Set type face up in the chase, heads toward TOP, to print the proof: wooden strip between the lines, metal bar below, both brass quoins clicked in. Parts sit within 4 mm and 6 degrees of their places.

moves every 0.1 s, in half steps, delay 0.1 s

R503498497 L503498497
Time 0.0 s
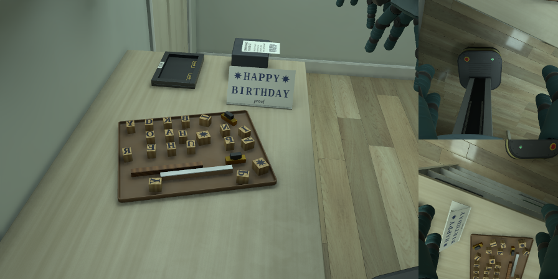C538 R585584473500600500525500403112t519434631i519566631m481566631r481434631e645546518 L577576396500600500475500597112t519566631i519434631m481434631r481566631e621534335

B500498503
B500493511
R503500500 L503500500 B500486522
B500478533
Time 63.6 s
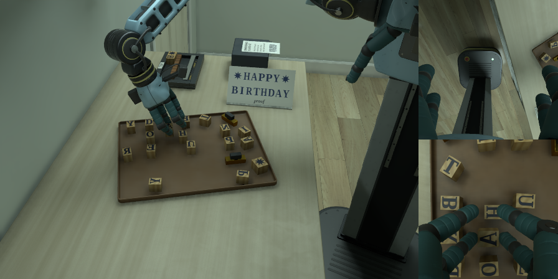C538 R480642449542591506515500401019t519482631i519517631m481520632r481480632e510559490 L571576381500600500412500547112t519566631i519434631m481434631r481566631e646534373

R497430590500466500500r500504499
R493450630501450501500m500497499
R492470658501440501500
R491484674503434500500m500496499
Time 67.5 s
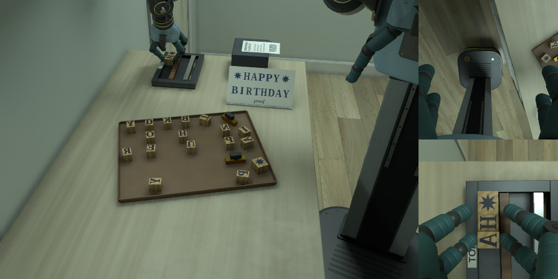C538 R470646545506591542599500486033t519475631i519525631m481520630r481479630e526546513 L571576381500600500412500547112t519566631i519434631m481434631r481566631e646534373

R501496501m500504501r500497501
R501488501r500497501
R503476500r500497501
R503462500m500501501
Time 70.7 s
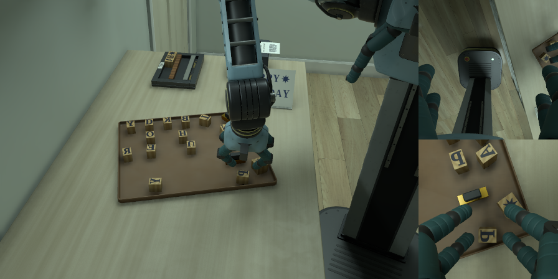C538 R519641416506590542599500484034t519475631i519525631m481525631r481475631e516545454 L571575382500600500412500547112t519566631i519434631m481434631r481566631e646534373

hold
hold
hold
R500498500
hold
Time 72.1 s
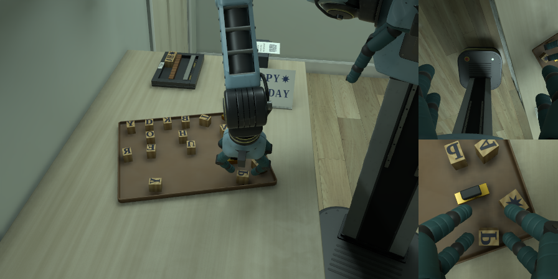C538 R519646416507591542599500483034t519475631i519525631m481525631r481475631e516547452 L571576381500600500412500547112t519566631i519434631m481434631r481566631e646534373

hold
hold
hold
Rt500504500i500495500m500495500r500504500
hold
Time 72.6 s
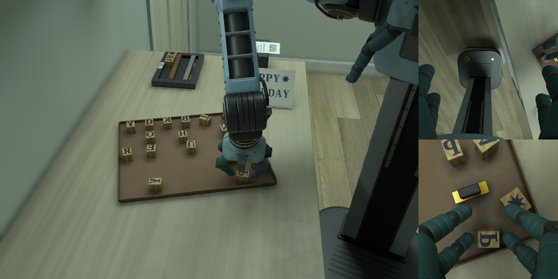C538 R519648416507591542599500483033t519475631i519525631m481525631r481475631e515548451 L571576381500600500412500547112t519566631i519434631m481434631r481566631e646534373

Rt500504500i500495500m500495500r500504500
Rt500504500i500496500m500496500r500504500
Rt500503499i500494498m500494498r500506499
Rt500508497i500487495m500486495r500513496
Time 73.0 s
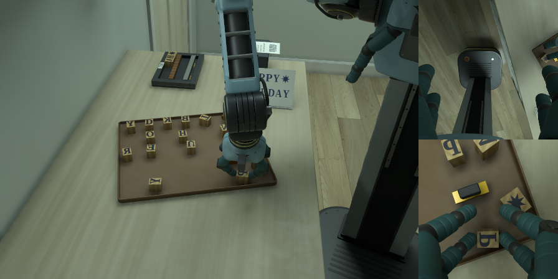C538 R519648416507591542599500483022t519481631i519519631m481520631r481479631e515548451 L571576381500600500412500547112t519566631i519434631m481434631r481566631e646534373

R501496501t500512495i500481492m500479491r500520492
R501486501t500509496m500481492
R503474503t500503499i500493497m500483493r500517493
R503452503t500491505i500514506m500501501r500501501
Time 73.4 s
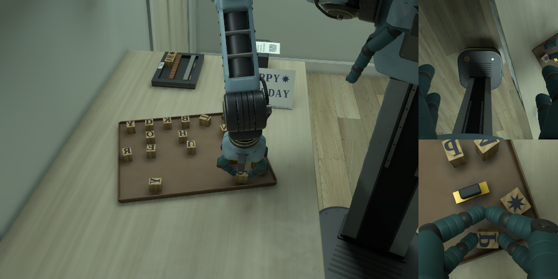C538 R519647416507591542599500483000t519491627i519504625m481518630r481481630e515548451 L571576381500600500412500547112t519566631i519434631m481434631r481566631e646534373

R501434507t500492504e498480532
R491422528t500493503e491480561
R478424559r500503500
R462440599
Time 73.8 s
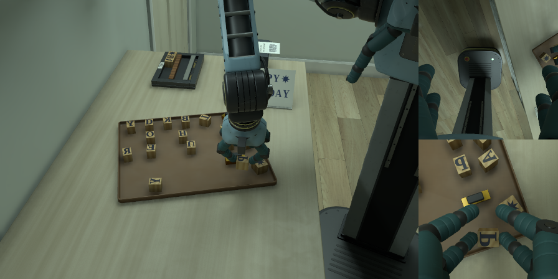C538 R518637418507591541599500483018t519482631i519516631m481520632r481480632e515544457 L571576381500600500412500547112t519566631i519434631m481434631r481566631e646534373

R448460631m500498500r500503499
R442478651503498500500i500501500r500504499
R443492658m500497499e511530657
R444498660
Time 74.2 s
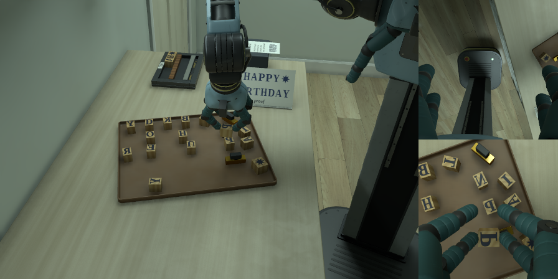C538 R509630438507591541599500483020t519482631i519518631m481520632r481481632e513544480 L571576382500600500412500547112t519566631i519434631m481434631r481566631e646534373

R447500660503496500500m500496499
R446500661m500496499r500504499
R443498664
R441498668m500495498r500504498
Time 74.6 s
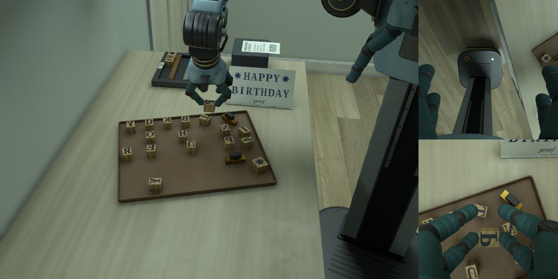C538 R500631463507591541599499485021t519482631i519518631m481520632r481481632e520542500 L571576381500600500412500547112t519566631i519434631m481434631r481566631e646535373

R437496669503498503500
R437496669m500495498
R437496669m500495498
R438496668m500495499r500505499
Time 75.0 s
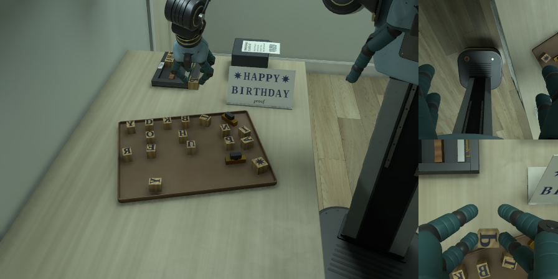C538 R490631488507591541599499485021t519482631i519518631m481519631r481481631e530535507 L571576382500600500412500547112t519566631i519434631m481434631r481566631e646535373

R438494668m500494499
R438494668
R438498668503498503500
R438510665r500506498
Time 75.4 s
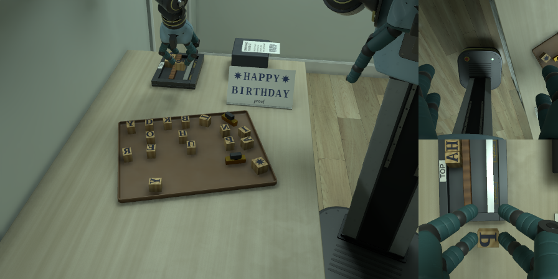C538 R479631517507591541599499485021t519482631i519518631m481519631r481480631e534535512 L571576381500600500412500547112t519566631i519434631m481434631r481566631e646535373

R443526655
R455538622504498502500m500494498
R473544583r500507498
R487534545
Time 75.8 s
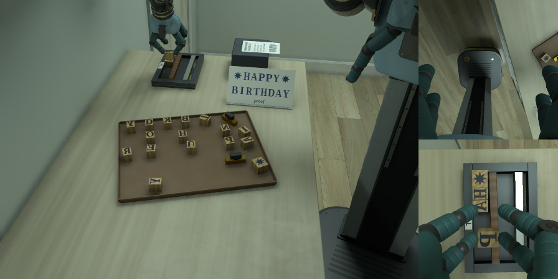C538 R471636536507591541599499486021t519482631i519518631m481519631r481481631e531540515 L571575382500600500412500547112t519566631i519434631m481434631r481566631e646535373

hold
hold
Rm500493498
hold
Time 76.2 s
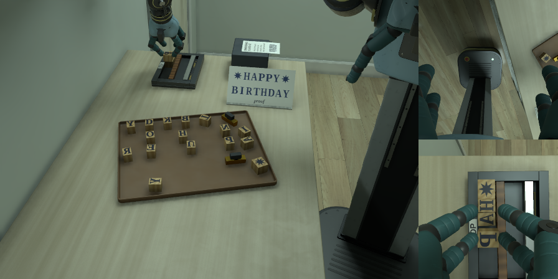C538 R470639540506590542599500486021t519482631i519518631m481519631r481481631e529544515 L571576381500600500412500547112t519566631i519434631m481434631r481566631e646535373

Rr500508498
hold
R500500500
R499500499499498501500
R499502499r500508498
R500504500
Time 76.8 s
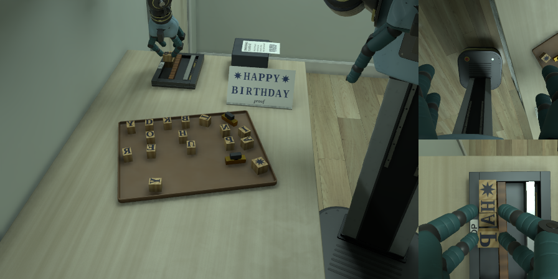C538 R470639540505590542599500487021t519482631i519518631m481519631r481481631e529544515 L571576381500600500412500547112t519566631i519434631m481434631r481566631e646535373

R501512501m500492497
R503522500
R503528500r500509497
R503530503
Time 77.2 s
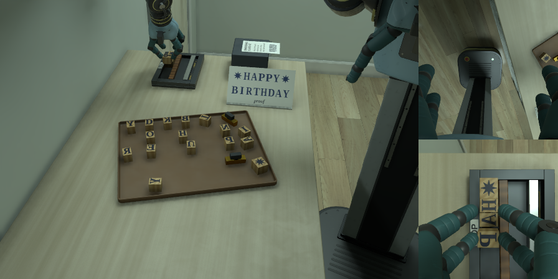C538 R469642540505591542599500487021t519482631i519518631m481519631r481481631e528545515 L571576381500600500412500547112t519566631i519434631m481434631r481566631e646535373

R503522506
R501514507
R503506506
hold
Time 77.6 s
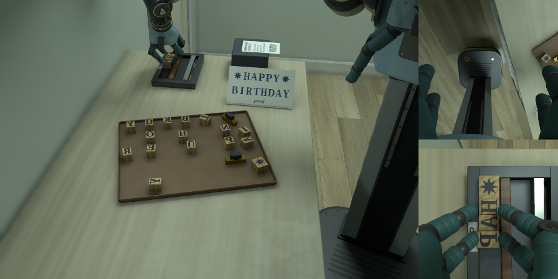C538 R469646540505591542599500487021t519482631i519518631m481519631r481481631e527547514 L571576381500600500412500547112t519566631i519434631m481434631r481566631e646535373

Rm500491497
hold
Rr500509497
Rm500491498
Rt500494500i500506500m500497498r500503498
Rt500493500i500507500m500499498r500501498
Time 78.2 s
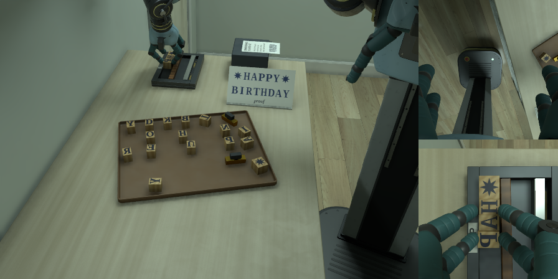C538 R469646540505591542599500487021t519482631i519518631m481519631r481481631e527547514 L571576381500600500412500547112t519566631i519434631m481434631r481566631e646535373

Rt500495500m500500498r500500498
Rm500500499r500499499
Rm500501500r500499500
Rm500502500r500498500
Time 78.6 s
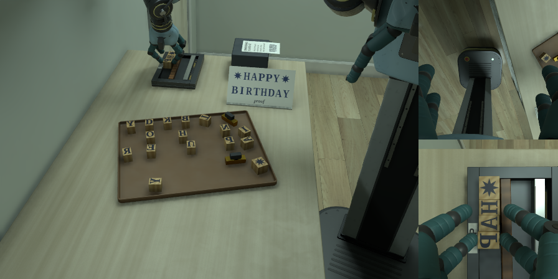C538 R469646541505591542599500487033t519475631i519525631m481520630r481480630e527547514 L571576381500600500412500547112t519566631i519434631m481434631r481566631e646535373

Rm500502501r500497501
R501488501m500503501r500496501
R503476500m500503501
R503460500
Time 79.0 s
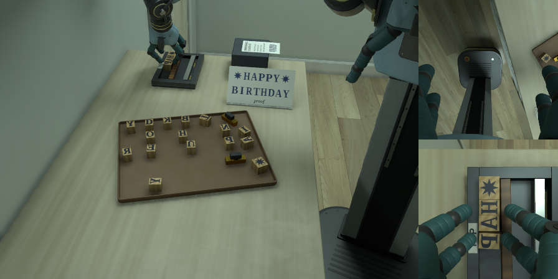C538 R469646541505591542599500487034t519475631i519525631m481522630r481477630e527547514 L571576381500600500412500547112t519566631i519434631m481434631r481566631e646535373

R506448495500502500500
R518440472500512500500
R532438440500524500500
R551450402500538500500
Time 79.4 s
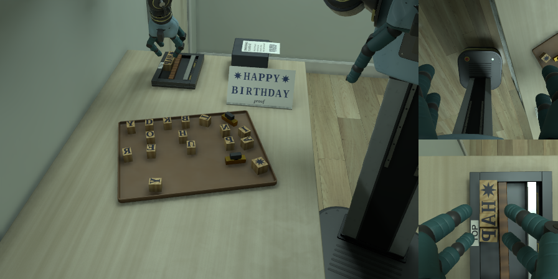C538 R470639539506591542599500486034t519475631i519525631m481524631r481475631e529543515 L571576382500600500412500547112t519566631i519434631m481434631r481566631e646535373

R565466373500548500500
R574482354499554499500
R578492344499558499500
R580498343499560499500m500501500
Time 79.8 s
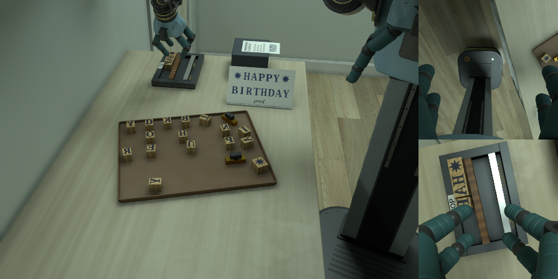C538 R478632522514591540593501464034t519475631i519525631m481524631r481475631e531536511 L571576381500600500412500547112t519566631i519434631m481434631r481566631e646535373

R581500341499560499500
R581500341497560497500e481506482
R580500340497560497500
R580500340497560497500
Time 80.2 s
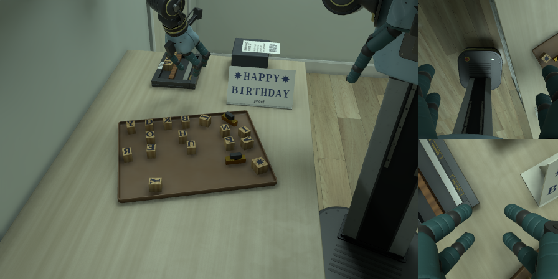C538 R492632493527591532574501433034t519475631i519525631m481525631r481475631e529534506 L571576381500600500412500547112t519566631i519434631m481434631r481566631e646534373

R580500340499560499500
R580500340499560499500
R578502341497560500500
R577518342496558498500
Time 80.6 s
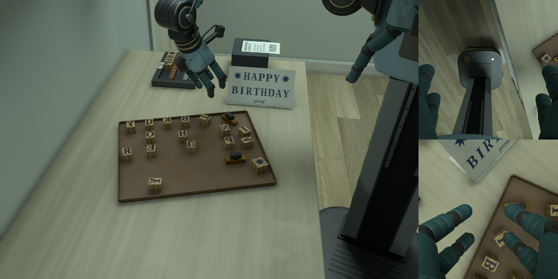C538 R503632471535591524553502415034t519475631i519525631m481525631r481475631e526536503 L571576381500600500412500547112t519566631i519434631m481434631r481566631e646534373

R572534352496556498500
R556548384496544498500
R538552423496532498500e461562482
R521540458
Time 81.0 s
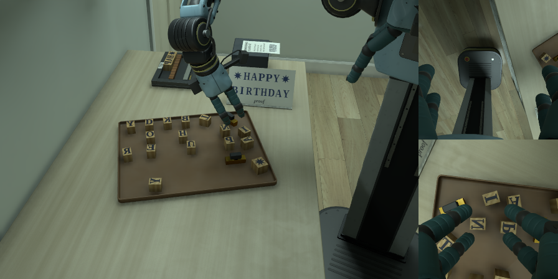C538 R513636448540591513527501404034t519475631i519525631m481525631r481475631e519542498 L571576381500600500412500547112t519566631i519434631m481434631r481566631e646534373

hold
hold
hold
hold
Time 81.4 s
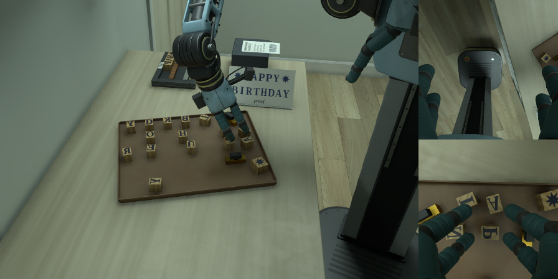C538 R516641442541591508520500402034t519475631i519525631m481525631r481475631e516548497 L571575382500600500412500547112t519566631i519434631m481434631r481566631e646534373

R503500500
hold
hold
R506506500
R507516499500502500500
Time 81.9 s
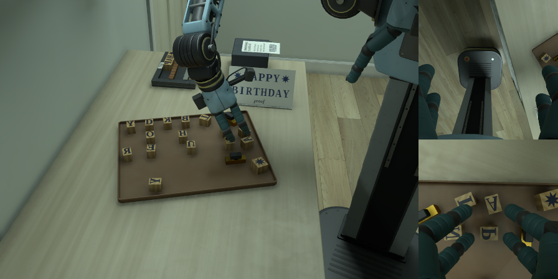C538 R516642442541591508519500402034t519475631i519525631m481525631r481475631e516548497 L571576381500600500412500547112t519566631i519434631m481434631r481566631e646534373

R506526500
R504530502
R503528503
R503520500
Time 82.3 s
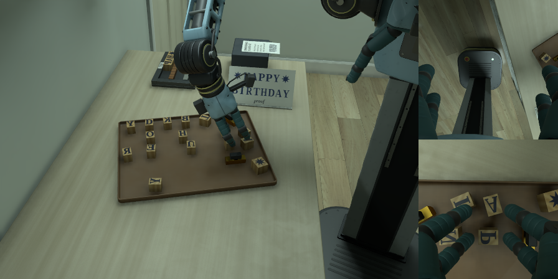C538 R516646442542591508519500402034t519475631i519525631m481525631r481475631e515550496 L571576381500600500412500547112t519566631i519434631m481434631r481566631e646534373

R503512500
hold
hold
hold
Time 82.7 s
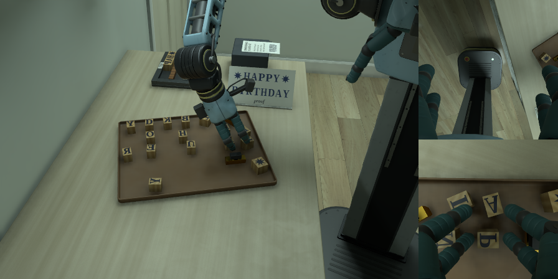C538 R516648442541591508519500402034t519475631i519525631m481525631r481475631e514552496 L571576381500600500412500547112t519566631i519434631m481434631r481566631e646534373

hold
Rt500505500i500495500m500496500r500504500
hold
Rt500505500i500495500m500496500r500504500
Rt500503500i500496500m500496500r500504500
Rt500504499i500494499m500495499r500505499
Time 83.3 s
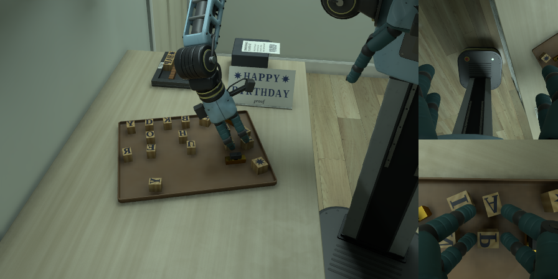C538 R516648442541591508519500402024t519480631i519520631m481521631r481479631e514552496 L571576381500600500412500547112t519566631i519434631m481434631r481566631e646534373

Rt500501500i500498500m500497500r500502500
R501492501t500504499i500494498m500493498r500506498
R503480503t500499500i500501500m500498500r500502500
R504462502m500498500
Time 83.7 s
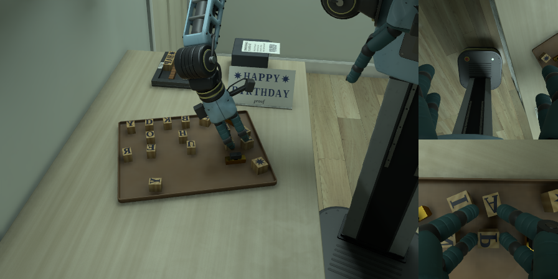C538 R516648442541591508518500402016t519484631i519516630m481519631r481481631e514552496 L571576381500600500412500547112t519566631i519434631m481434631r481566631e646534373

R504440502i500503501
R497428514501494499500m500497500r500503500
R483422541501484499500
R467432575501472499500
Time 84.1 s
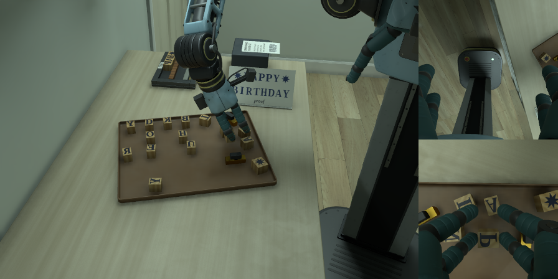C538 R516640442541591508519500402020t519482631i519518631m481520631r481480631e516547497 L571576381500600500412500547112t519566631i519434631m481434631r481566631e646534373

R450450610500460500500m500496499
R438468633500450500500r500504499
R432484647501444501500
R429492652503440500500m500496499
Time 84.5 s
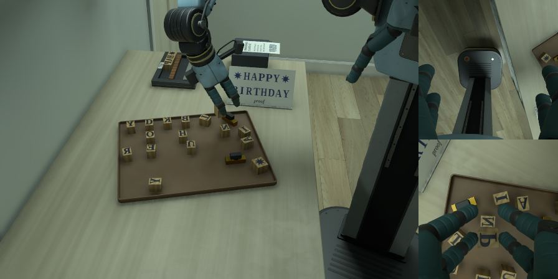C538 R509632457539591515537499407020t519482631i519518631m481520632r481480632e523539502 L571576381500600500412500547112t519566631i519434631m481434631r481566631e646534373

R426496655503440500500m500495499r500505499
R426496655503440500500
R426496655504440502500
R427496656504438502500
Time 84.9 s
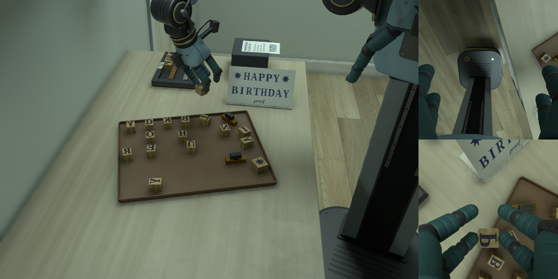C538 R497631481533591526564499423020t519482631i519518631m481519632r481481632e528536506 L571576381500600500412500547112t519566631i519434631m481434631r481566631e646534373

R426498658504438502500m500495498r500505498
R425498656504438502500r500506498
R425498656504438502500m500494498
R425506653503440503500
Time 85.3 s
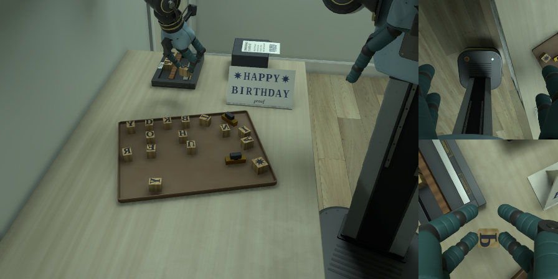C538 R485631505523591535585499447020t519482631i519518631m481519631r481481631e530535509 L571576381500600500412500547112t519566631i519434631m481434631r481566631e646534373

R425520651503440503500
R435534630503448503500r500506498
R455546595504462502500
R474542557504476502500m500493498
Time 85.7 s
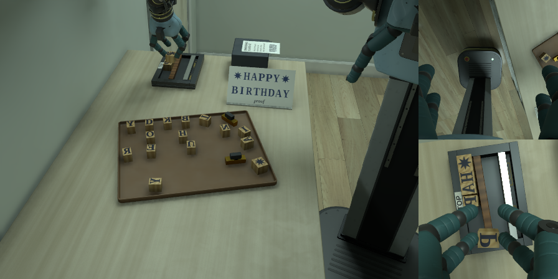C538 R473634528510591540597499476020t519482631i519518631m481519631r481481631e530539512 L571576382500600500412500547112t519566631i519434631m481434631r481566631e646534373

R488528528
Rr500507498
hold
hold
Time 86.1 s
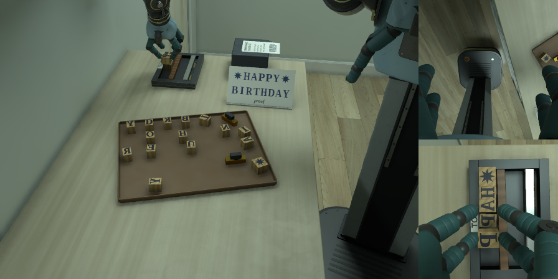C538 R469639535506591542599500486020t519482631i519518631m481519631r481481631e528543513 L571576381500600500412500547112t519566631i519434631m481434631r481566631e646534373

R503500500m500492498
hold
hold
R502500496m500492497
R503502494
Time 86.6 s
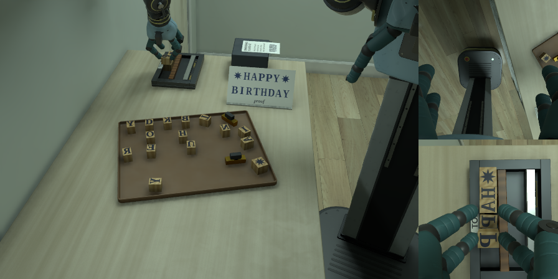C538 R469639535506590542599500486020t519482631i519518631m481519631r481481631e528543513 L571576381500600500412500547112t519566631i519434631m481434631r481566631e646534373

Rr500508497
R503508497e497514506
R503518500e494518505
R501526501
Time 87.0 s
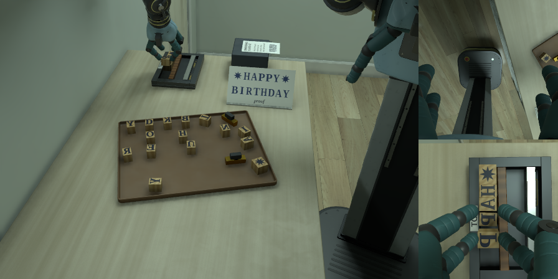C538 R469640534506590542599500486020t519482631i519518631m481519631r481481631e527544513 L571576381500600500412500547112t519566631i519434631m481434631r481566631e646534373

R503530503
R501526504m500491497
R503518509
R501508510r500509497
